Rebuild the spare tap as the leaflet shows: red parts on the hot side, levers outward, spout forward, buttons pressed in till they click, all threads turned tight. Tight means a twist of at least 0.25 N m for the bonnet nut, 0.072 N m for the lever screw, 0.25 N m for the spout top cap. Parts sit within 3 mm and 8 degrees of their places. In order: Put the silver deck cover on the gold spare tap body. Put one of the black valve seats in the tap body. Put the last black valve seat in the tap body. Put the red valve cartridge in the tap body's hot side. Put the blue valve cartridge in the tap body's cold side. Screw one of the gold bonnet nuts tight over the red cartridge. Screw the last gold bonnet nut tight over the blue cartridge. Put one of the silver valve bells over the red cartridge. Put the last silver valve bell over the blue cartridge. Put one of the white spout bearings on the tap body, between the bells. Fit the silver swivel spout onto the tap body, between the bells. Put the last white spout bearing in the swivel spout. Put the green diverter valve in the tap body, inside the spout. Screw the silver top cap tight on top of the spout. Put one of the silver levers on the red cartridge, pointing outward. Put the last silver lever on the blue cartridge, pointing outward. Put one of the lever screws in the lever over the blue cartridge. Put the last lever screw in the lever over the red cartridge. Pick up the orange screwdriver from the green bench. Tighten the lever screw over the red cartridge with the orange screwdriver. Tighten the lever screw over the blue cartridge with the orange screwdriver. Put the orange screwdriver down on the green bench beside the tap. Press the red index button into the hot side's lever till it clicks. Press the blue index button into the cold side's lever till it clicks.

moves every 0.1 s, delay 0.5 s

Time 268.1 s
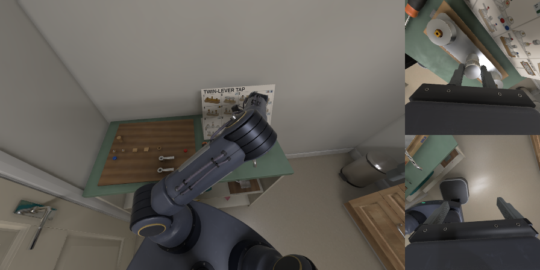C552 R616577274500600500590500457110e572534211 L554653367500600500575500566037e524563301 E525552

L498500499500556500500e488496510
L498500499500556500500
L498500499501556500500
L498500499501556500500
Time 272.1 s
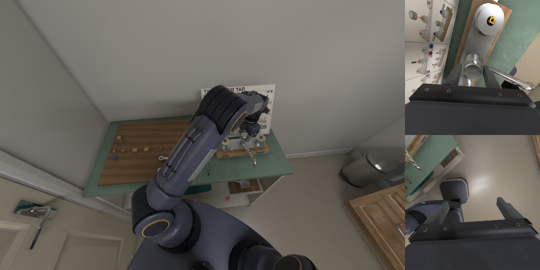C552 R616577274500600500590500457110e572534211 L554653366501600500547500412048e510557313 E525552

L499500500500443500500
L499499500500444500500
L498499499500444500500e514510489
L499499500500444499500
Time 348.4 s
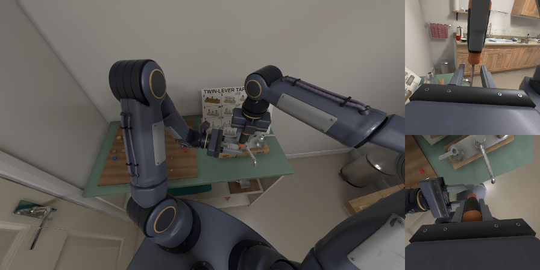C552 R536608329500600500598499479029e585546268 L538621329598505479479500402036e465544320 E525552

R503499498500446500500e514513509
R504499498500445500500
R503499498500446500500
R503499498500449500500e510513509
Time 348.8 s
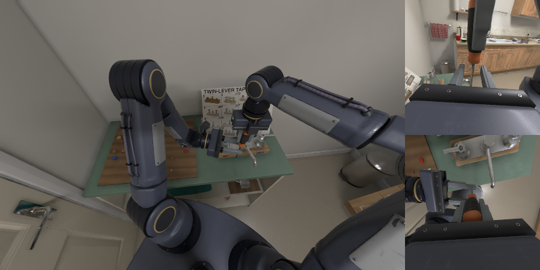C552 R537608329500600501600500508029e586547268 L538621329598505479479500402036e465544320 E525552

R502499498500462500500
R502499499500481500500
R500499499
hold
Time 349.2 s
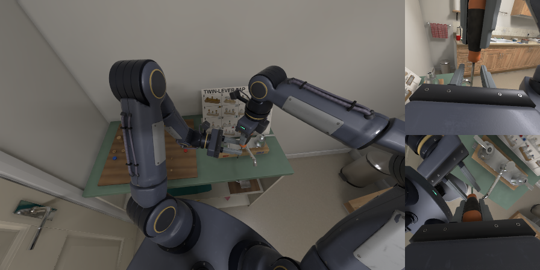C552 R538608329500600500563500577029e592551271 L538621329598505479479500402036e465544320 E525552

hold
hold
R501499498500481499500
R502499498500460499500e507512508
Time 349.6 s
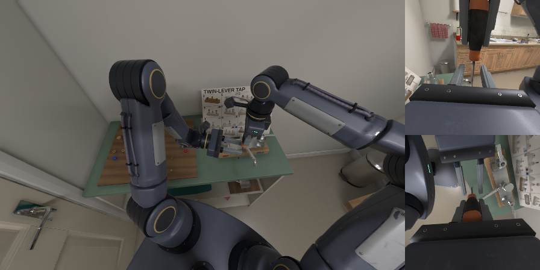C552 R539608328500600500523500597029e595555273 L538621329598505479479500402036e465544320 E525552

R503500498500449500500
R504500499500446500500
R504499498500445500500e509517510
R503499497500445500500e506510505
R503499498500447500500
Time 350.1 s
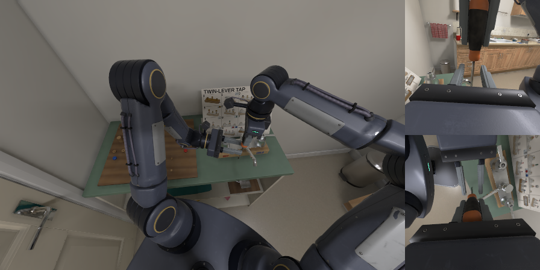C552 R539608328500600500521500598029e595556274 L538621329598505479479500402036e465544320 E525552

R503499498500454500500e501499498
R502500499500471500500
hold
hold
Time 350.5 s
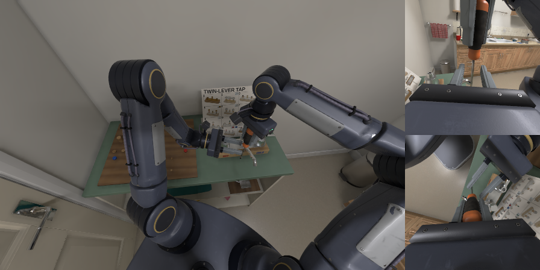C552 R541608328500600500448500585029e599562278 L538621329598505479479500402036e464544320 E525552

hold
R506499499
R510499501
R508498512
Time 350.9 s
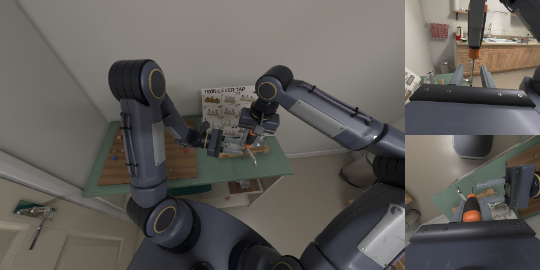C552 R542608328500600500405500530029e600563277 L538621329598505479479500402036e464544320 E525552

R501498524
R490499536
R481499543e465502529
R476500545e458502530
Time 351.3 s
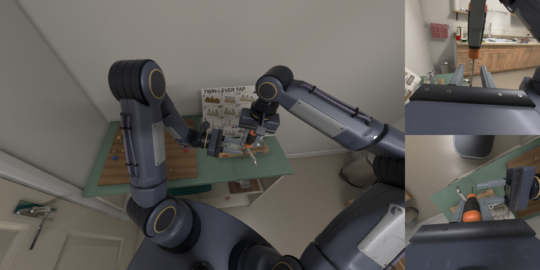C552 R543608328500600500404500526029e601563277 L538621329598505479479500402036e465544320 E525552

R474502545
R475509542
R479514536
R486517523
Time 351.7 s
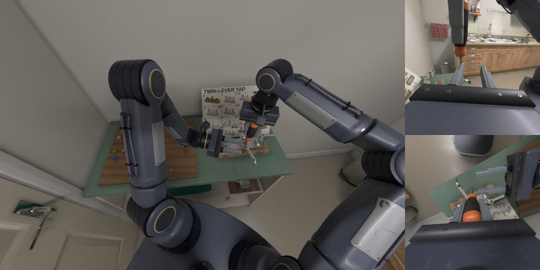C552 R543607338500600500404500527029e596565283 L538621329598505479479500402036e464544320 E525552

R493517510
R498511502
R501505499
hold
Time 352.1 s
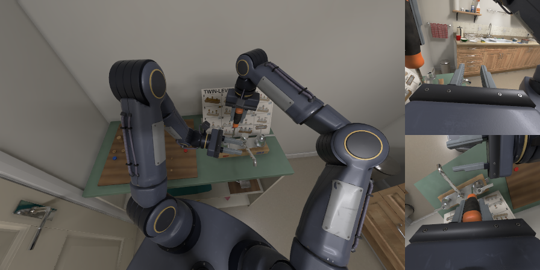C552 R535609355500600499404500527029e579569296 L538621329598505479479500402036e465544320 E525552

hold
hold
hold
R500500499
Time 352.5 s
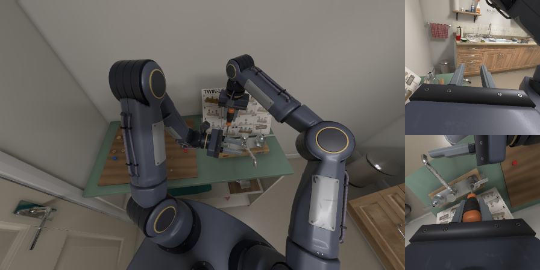C552 R529616364500600500404500527029e573573300 L538621329598505479479500402036e465544320 E525552

R500502499
R500504498
R500505498
R500505498
R500499499
hold
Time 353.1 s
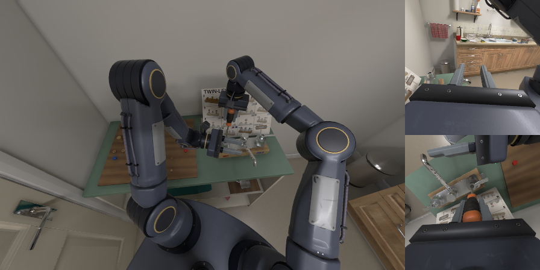C552 R530617364500600500404500527029e573573300 L538621329598505479479500402036e465544320 E525552

hold
hold
hold
hold
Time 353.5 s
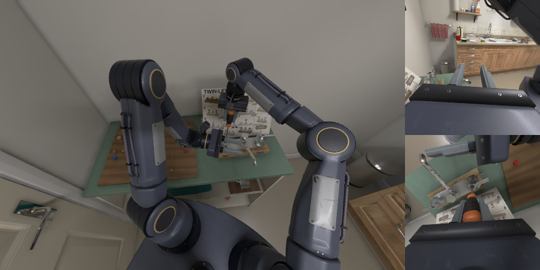C552 R530618364500600500404500527029e574574300 L538621329598505479479500402036e465544320 E525552

R500499498500501500500
R500500498500507500500
R500501499500517500500
R500501499500534500500
R501502499500548500500
R501502499500555501500e500497498
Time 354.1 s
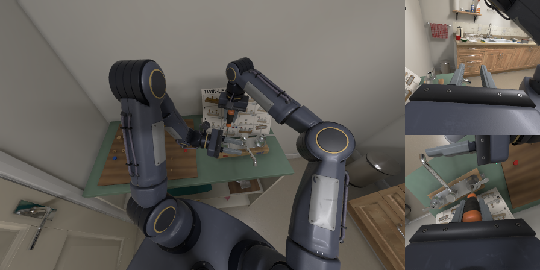C552 R530618364500600500404500527029e573574300 L538621329598505479479500402036e465544320 E525552

R501502498500557501500
R500502498500555500500
R500502498500556500500e498496498
R500502498500557500500
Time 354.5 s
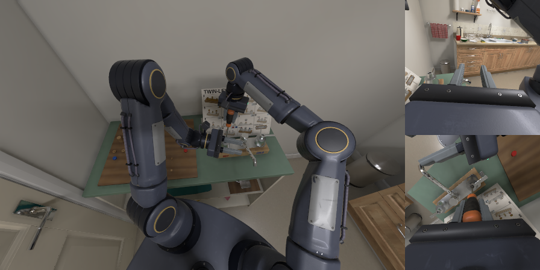C552 R530618364500600500410500544029e573572300 L538621329598505479479500402036e465544320 E525552

R500502498500556501500
R500502497500556501500
R500502497500552500500e498497498
R499502498500533500500
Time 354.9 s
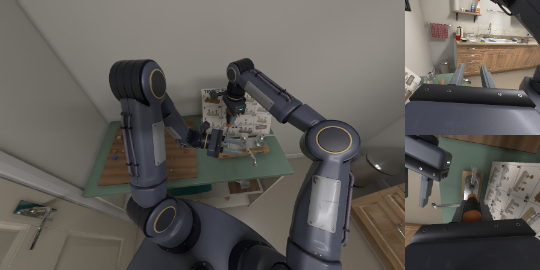C552 R530619364500600500479500598029e572570298 L538621329598505479479500402036e465544320 E525552

R500502499499513501500
R500502499
hold
R499502498500503500500
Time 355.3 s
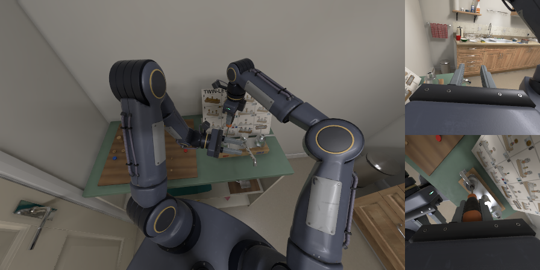C552 R530619364500600500559500581029e571567297 L538621329598505479479500402036e465544320 E525552

R499502498500522500500
R499502498500543501500
R499502498500553501500
R499502498500557501500
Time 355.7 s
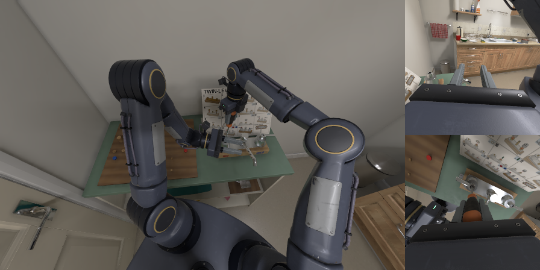C552 R530619363500600500580500560029e570566296 L538621329598505479479500402036e465544320 E525552

R498503498500557500500e496496498
R498503498500557501500
R499503498500557501500
R498503499500556501500
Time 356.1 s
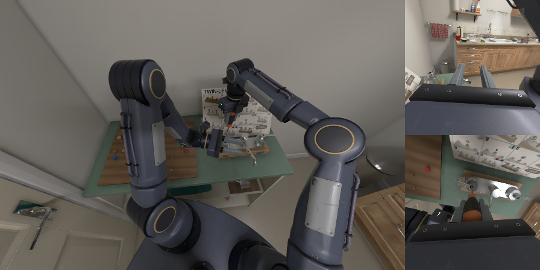C552 R530619363501600500595499531029e569565296 L538621329598505479479500402036e465544320 E525552

R498503499500556500500
R498503499500555500500e494498499
R499503499500557501500
R499503499500557501500
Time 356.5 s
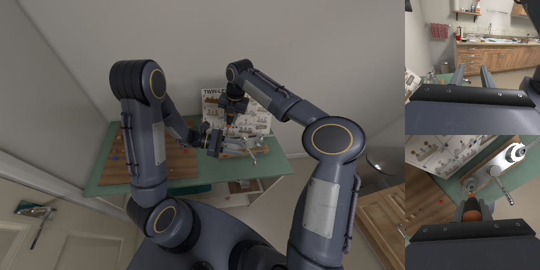C552 R530619363501600500591499459029e567562294 L538621329598505479479500402036e465544320 E525552

R499503499500557501500
R499503499500553500500
R499502499500533500500
hold
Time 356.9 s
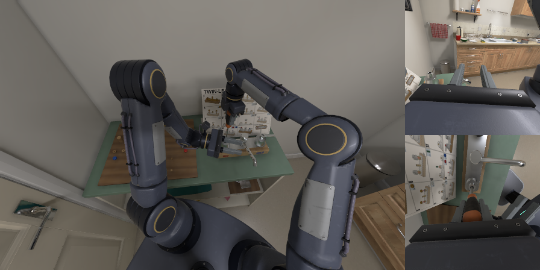C552 R530619363501600500521500402029e563559293 L538621329598505479479500402036e465544320 E525552

hold
hold
R500499499500494501500
R500496499500486501500
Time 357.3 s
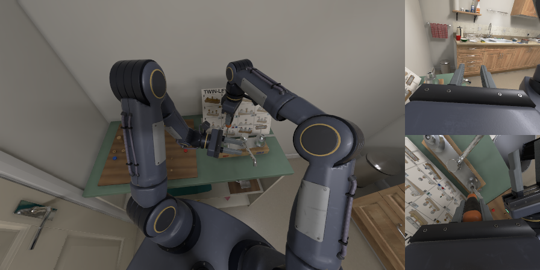C552 R529619363500600500443500418029e560557291 L538621329598505479479500402036e465544320 E525552

R500495498500471501500e507504503
R500496497500456501500e510505503
R501499497500449500500e509506504
R501500498500450500500
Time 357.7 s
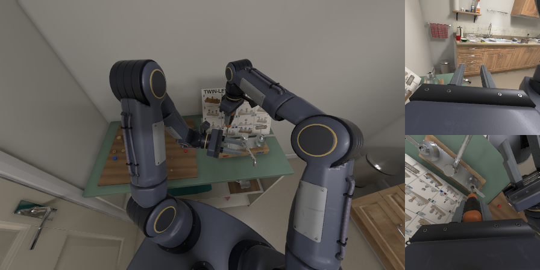C552 R529619363501600500434500425029e559557291 L538621329598505479479500402036e465544320 E525552

R501499498500449500500
R502499498500449500500
R501499498500449500500
R501499499500449500500e508508505
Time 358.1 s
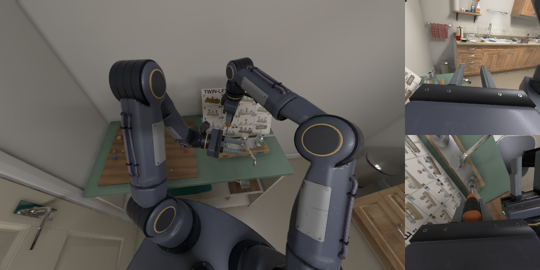C552 R529618363500600500471500404029e562558292 L538621329598505479479500402036e465544320 E525552

R501499499500448500500
R502499499500449500500
R501499499500449500500
R501499499500449500500
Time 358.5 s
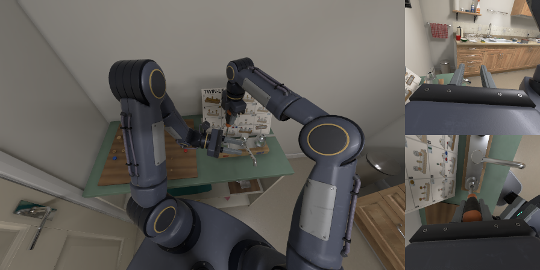C552 R530618363500600500545500411029e564560293 L538621329598505479479500402036e465544320 E525552

R501499499500449500500
R501499499500449500500e506509505
R501500499500449500500
R500500500500448500500
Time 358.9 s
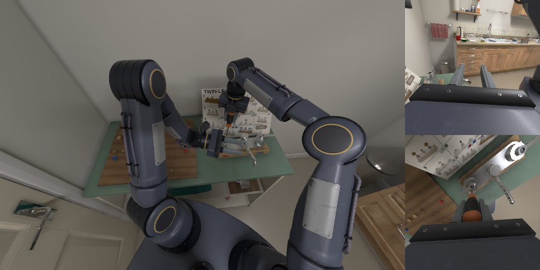C552 R530618363500600500594500466029e567562294 L538621329598505479479500402036e465544320 E525552

R500499500500449500500
R500499499500449500500
R500499499500449500500e504509505
R500499499500448500500
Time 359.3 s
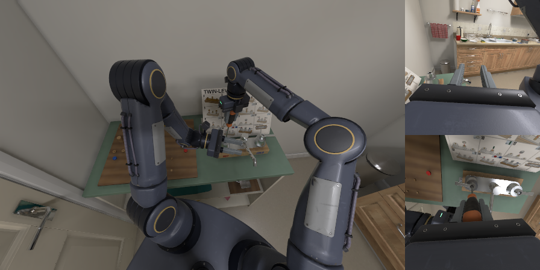C552 R530618363500600500595500532029e570565296 L538621329598505479479500402036e465544320 E525552

R500499499500448500500
R499499499500449500500
R499499499500449500500
R499500499500450501500e502508504
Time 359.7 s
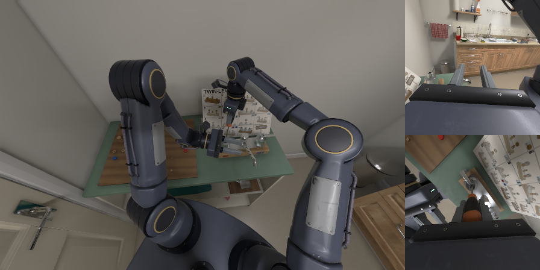C552 R530618364500600500537500593029e571567297 L538621329598505479479500402036e465544320 E525552

R500502499500462500500
R500504498500479500500
R500503498500510500500
R501501498500538501500
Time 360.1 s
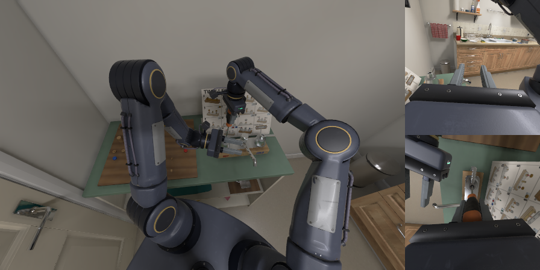C552 R530618364500600500462500593029e572570299 L538621329598505479479500402036e465544320 E525552

R501501498500552500500e499497499
R500501498500555500500
R500501498500556500500
R500501498500556500500
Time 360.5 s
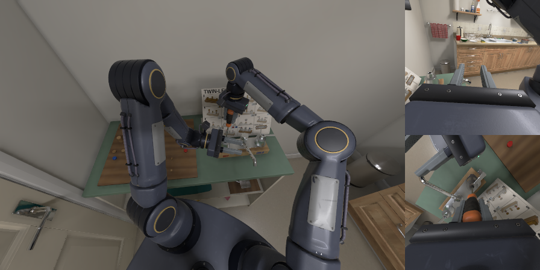C552 R530619364501600500419501559029e573572300 L538621329598505479479500402036e465544320 E525552

R500501498500556500500e498496498
R500501498500556500500
R500501497500556501500
R500501497500556501500
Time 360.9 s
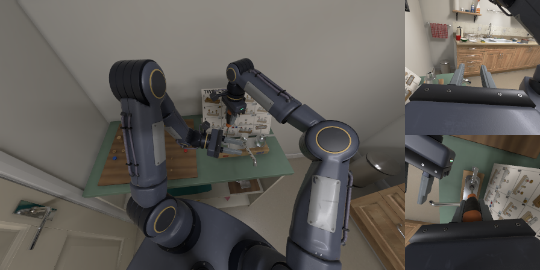C552 R530619364500600500472500596029e572570299 L538621329598505479479500402036e465544320 E525552

R500501497500555500500e497496497
R499501498500555500500
R499501498500555500500
R499501498500555500500
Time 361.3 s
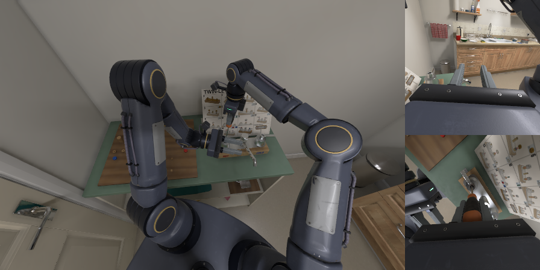C552 R530619364501600500550500587029e571568297 L538621329598505479479500402036e465544320 E525552

R499501498500555500500
R499501498500556501500e496496498
R499501498500555501500
R499501498500555500500
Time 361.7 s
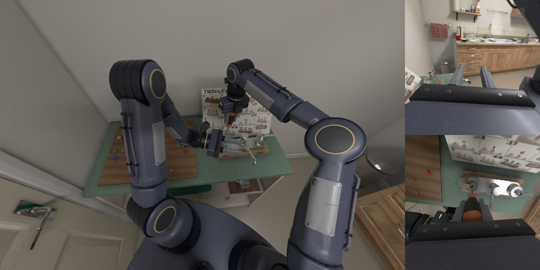C552 R530619363500600500597500523029e570565295 L538621329598505479479500402036e465544320 E525552

R498501498500556500500
R498501498500556500500
R499501499500555500500e494498499
R499501499500556500500
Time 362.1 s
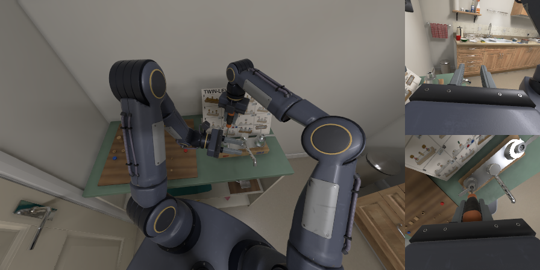C552 R530619363500600500584500445029e567562294 L538621329598505479479500402036e465544320 E525552

R499501499500555501500
R499501499500551501500
R499501499500533500500
hold
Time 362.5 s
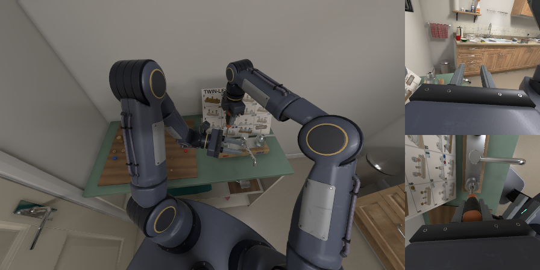C552 R530619363500600500519500402029e563559292 L538621329598505479479500402036e465544320 E525552

hold
R500501498500501501500
R500501498500500501500
R500498498500495501500
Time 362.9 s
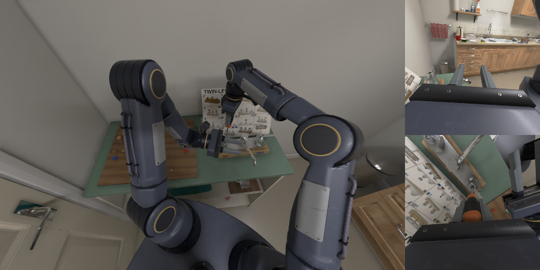C552 R529619363500600500451500413029e560557291 L538621329598505479479500402036e465544320 E525552

R500496498500487501500
R500495498500472501500
R500496497500457500500e508505504
R501499498500450500500
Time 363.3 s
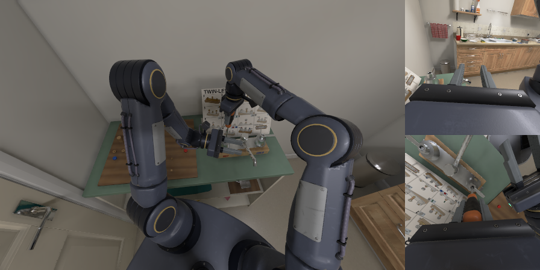C552 R529619363501600500435500424029e559557291 L538621329598505479479500402036e465544320 E525552

R501500498500450500500
R501499498500449500500
R501499498500449500500
R501499498500449500500
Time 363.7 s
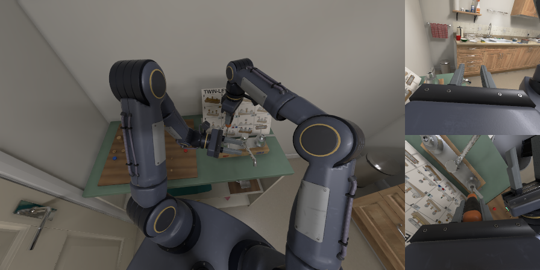C552 R529618363500600500453500412029e560557291 L538621329598505479479500402036e465544320 E525552

R502499498500448500500e509508505
R502499499500448500500
R501499499500448500500
R501499499500448500500
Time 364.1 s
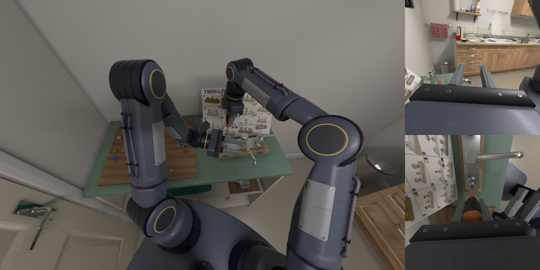C552 R529618363500600500527500404029e564559292 L538621329598505479479500402036e465544320 E525552

R501499499500448500500
R501499499500448500500
R501499499500449500500e506509506
R501499500500448500500
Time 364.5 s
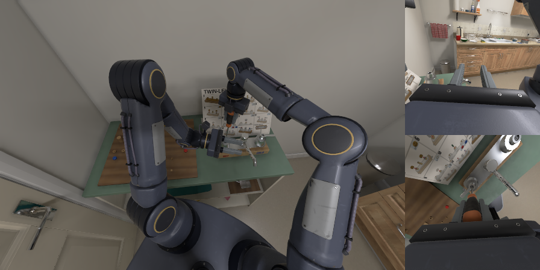C552 R530618363500600500586500448029e567562294 L538621329598505479479500402036e465544320 E525552

R500500500500448500500
R500499499500449500500
R500499499500449500500
R500499500500449500500e503509505
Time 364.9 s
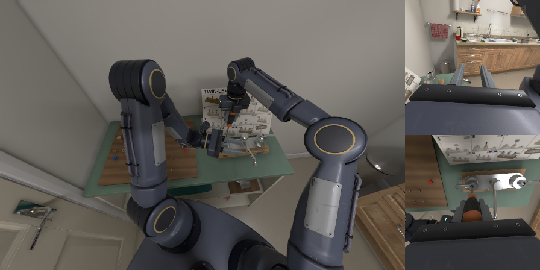C552 R530618363500600500599500514029e569564295 L538621329598505479479500402036e465544320 E525552

R499500500500448500500
R500499499500448500500
R499499498500448500500
R499499499500449500500
